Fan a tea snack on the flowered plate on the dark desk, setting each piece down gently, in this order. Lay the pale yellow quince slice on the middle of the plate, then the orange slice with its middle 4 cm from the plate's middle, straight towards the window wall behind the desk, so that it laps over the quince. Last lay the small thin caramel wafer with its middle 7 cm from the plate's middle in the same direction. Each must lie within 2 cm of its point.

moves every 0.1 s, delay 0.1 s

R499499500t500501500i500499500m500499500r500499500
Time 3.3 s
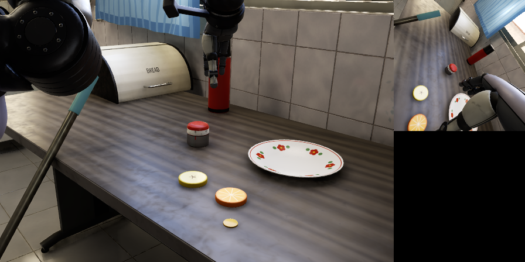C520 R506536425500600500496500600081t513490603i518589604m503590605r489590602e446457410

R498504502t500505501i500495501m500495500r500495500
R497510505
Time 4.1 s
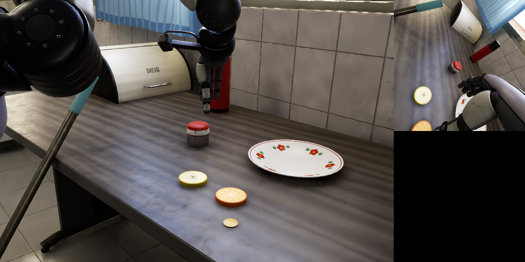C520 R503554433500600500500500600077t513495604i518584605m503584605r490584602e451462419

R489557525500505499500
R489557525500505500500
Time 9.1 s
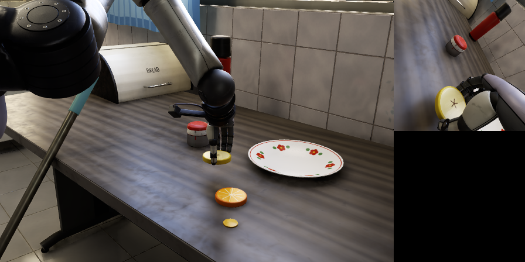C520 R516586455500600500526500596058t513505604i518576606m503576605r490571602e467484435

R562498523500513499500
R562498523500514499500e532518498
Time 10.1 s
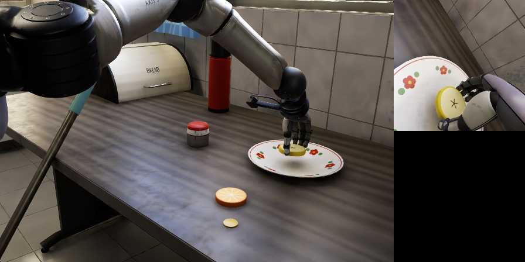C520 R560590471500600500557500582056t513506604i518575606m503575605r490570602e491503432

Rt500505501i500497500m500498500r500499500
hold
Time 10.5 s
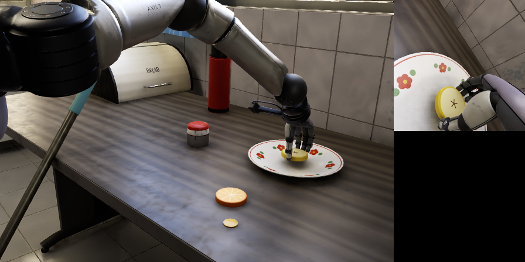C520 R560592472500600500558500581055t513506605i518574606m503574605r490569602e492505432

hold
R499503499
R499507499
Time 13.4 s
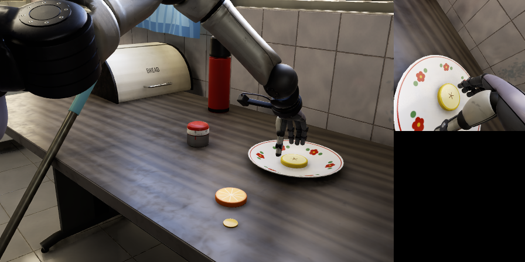C520 R549585461500600501558499581077t513494605i518584606m503584606r490584602e484491432

R452500451e472484505
R452501450e474487504
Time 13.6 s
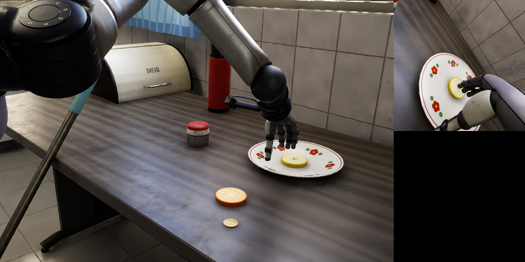C520 R542585453501600501558499582077t513494605i518584606m503584606r490584602e479488433

R452501450e476491504
R453501451e478493504
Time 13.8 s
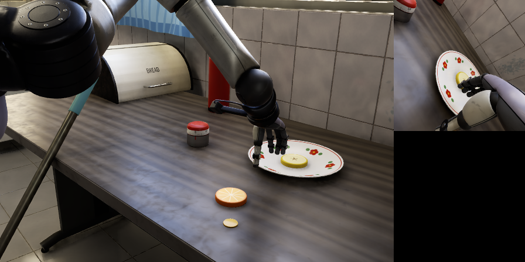C520 R534585445501600501558499582077t513494605i518584606m503584606r490584602e475486434

R456501454e483496503
R460500458e486498503
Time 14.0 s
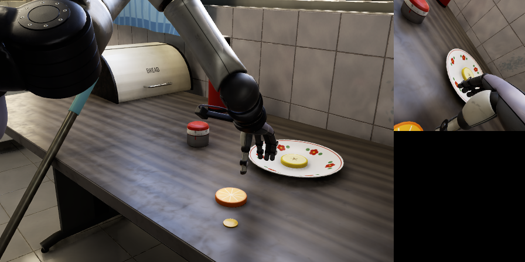C520 R527585437501600501558499581077t513494605i518584606m503584606r490584602e471485434

R467500467
R475500475
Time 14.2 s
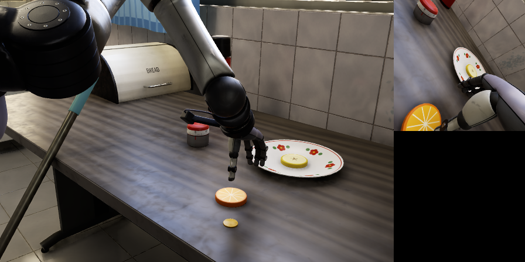C520 R521585431501600501558499581077t513494605i518584606m503584606r490584602e469485435

R485500485
hold
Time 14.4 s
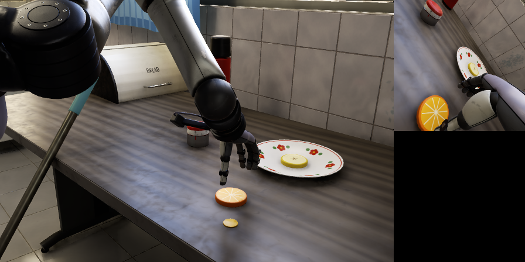C520 R518586428501600500558499581077t512494605i518584606m503584606r490584602e469485435

hold
hold
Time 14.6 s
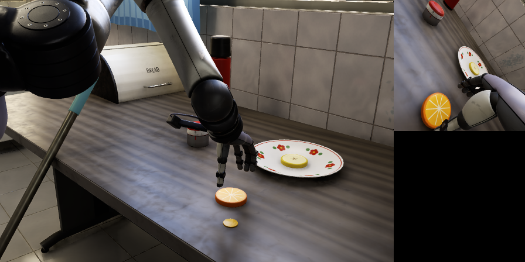C520 R517586427501600500558499582077t512494605i518584606m503584606r490584602e469485435

hold
R499506500
R499513500
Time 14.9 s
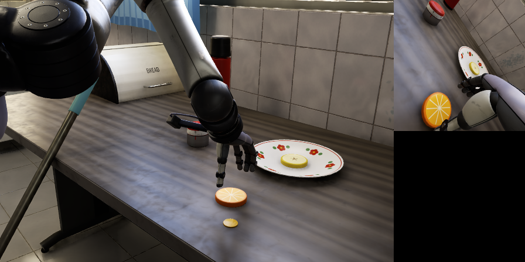C520 R517586427500600500558500582077t513494605i518584606m503584606r490584602e469485435

R499522500
R499527500
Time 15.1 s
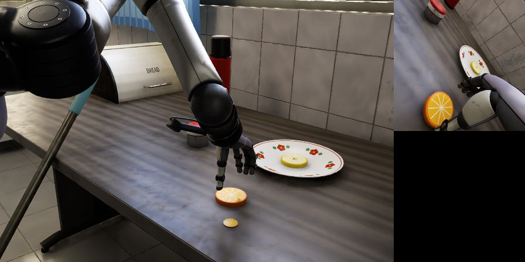C520 R517589427500600500558500582077t513494605i518584606m503584606r490584602e470488436

R499526500
R499521500
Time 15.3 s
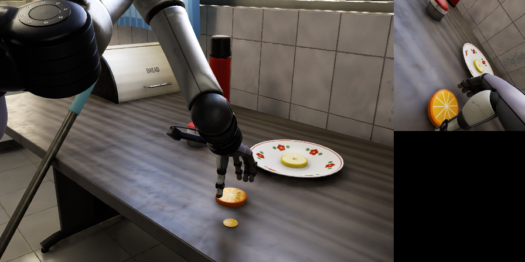C520 R517594428500600500558500582077t513494605i518584606m503584606r490584602e472492437

hold
R499506499
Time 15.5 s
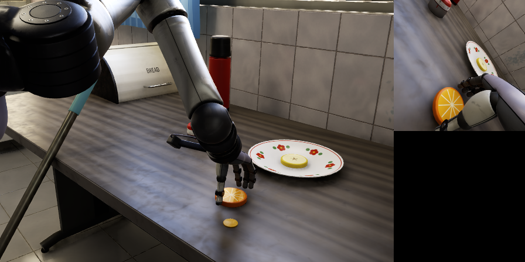C520 R517597428500600500558500582077t513494605i518584606m503584606r490584602e473495438

hold
hold
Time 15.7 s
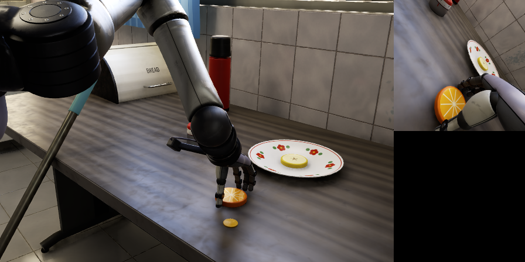C520 R517597427500600500558500581077t513494605i518584606m503584606r490584602e474495438

R499499500
hold
Rt500504500i500496500m500496500r500496500
hold
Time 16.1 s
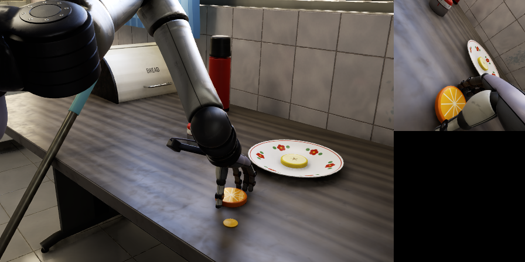C520 R517597427500600500558500581075t513496605i518582606m503583606r490583602e474495438

Rm500496500r500496500
Rt500503500i500497500m500496500r500495500
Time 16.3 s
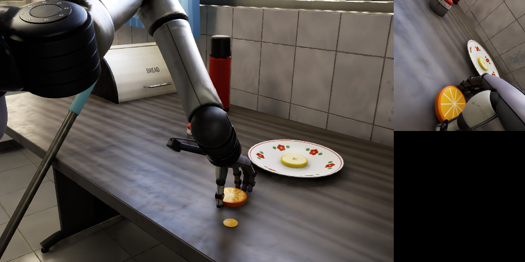C520 R517597427500600500558500581069t513498605i518580606m503580605r490580602e474495438

Rt500503500i500497500m500495500
Rt500503500i500497500m500495500r500495500
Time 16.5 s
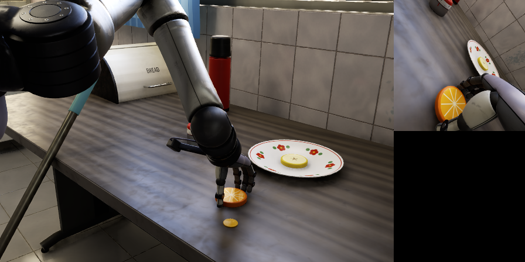C520 R517597427500600500558500581065t513500605i518578606m503578605r490577602e474495438

Rt500503500i500497500m500495500r500495500
Rt500498500i500497500m500500499r500495500
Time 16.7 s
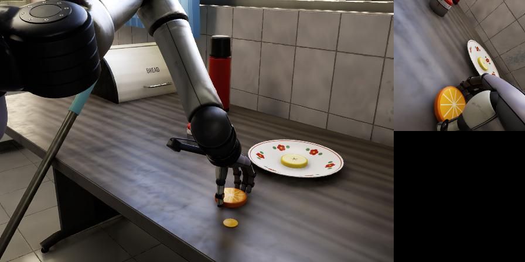C520 R517597428500600500558500581063t513501605i518576606m503576606r490574602e474495438

Ri500497500m500501500r500495500
Ri500497500r500495500
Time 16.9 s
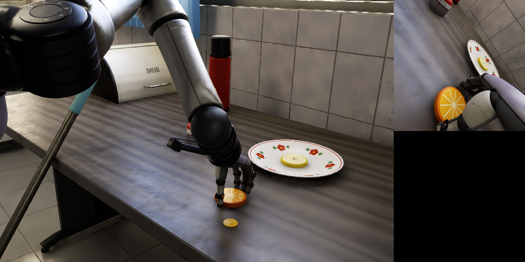C520 R517597428500600500558500581064t513499605i518575606m503576605r490571602e474495438

Rt500499500i500497500r500495500
Ri500501500r500501500
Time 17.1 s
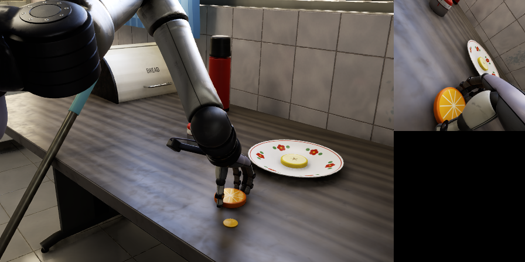C520 R517597427500600500558500581065t512498605i518574606m503577605r490568602e474495438

Rt500504501i500499500m500498500
hold
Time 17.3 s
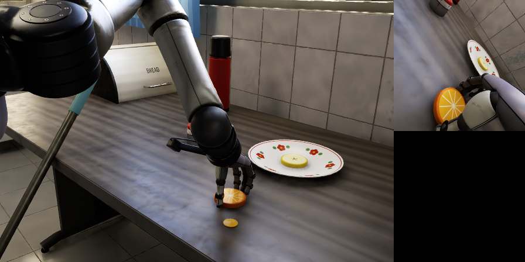C520 R517597427500600500558500581064t512498605i518574606m503576606r490569602e474495438

R499495500i500499500
R500488500t500503500
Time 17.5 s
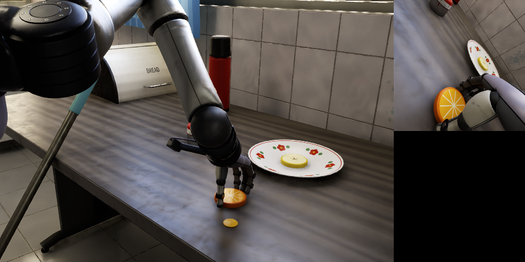C520 R517597427500600500558500582062t513500605i518574606m503575606r490570602e474495438

R503478504
R509468509499500501500t500502500
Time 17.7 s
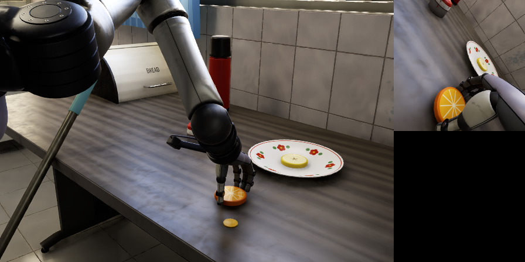C520 R517594428500600500558500582062t513500605i518574606m503575606r490570602e473492437

R519467520i500498500e492471489
R532475532499500501500
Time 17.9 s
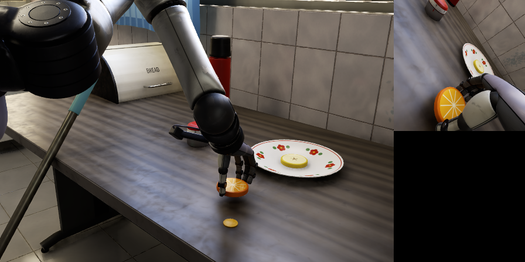C520 R520589430499600500558501582062t513500605i518574606m503575606r490570602e471487435

R541485541
R547493546499500501500t500502500
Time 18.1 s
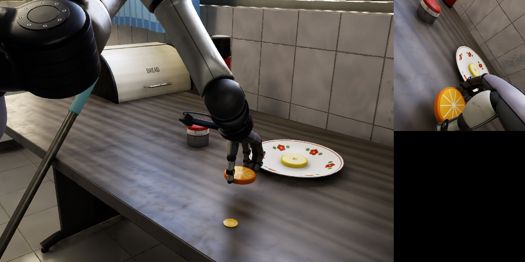C520 R526586437499600499558501582062t513500605i518574606m503575606r490570602e472485434

R548496548499500501500
R548497549i500498500
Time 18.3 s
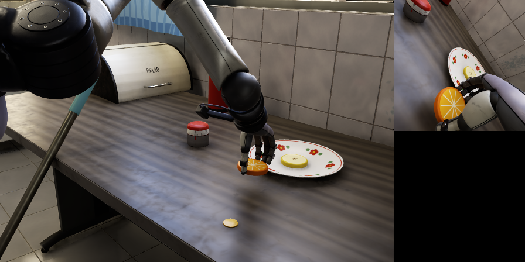C520 R534586444498600498558503582062t513500605i518574606m503575606r490570602e476485433

R548498549499501500500m500499500r500499500e528514495
R548498548499501500500t500503500e529522497
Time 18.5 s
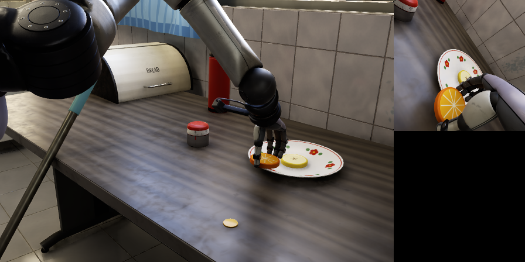C520 R542585452497600498558504582062t512500605i518574605m503575606r490570602e481487432

R548498549499500500500i500498500e527530500
R549498549499500500500i500497500e525540502
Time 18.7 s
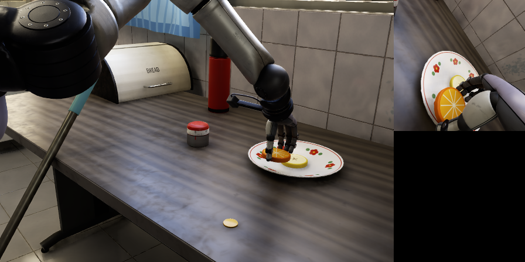C520 R550585460496600497558505581061t512501605i518574605m503575606r490569602e486491431

R547499547m500498500
R544502544500500501500t500503500r500499500
